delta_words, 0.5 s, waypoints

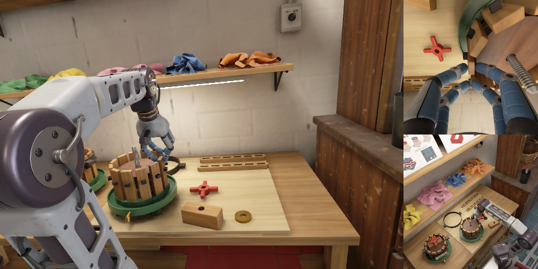R -160 278 704, 3 93 36, -99 -1 12, 11, tips 18 -12 147, 18 15 147, -18 8 146, -18 -8 146. Base. Camera 458, -3 31 95, 99 11 0

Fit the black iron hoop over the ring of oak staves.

R open 13t501492500i500505499m500511500r500489501
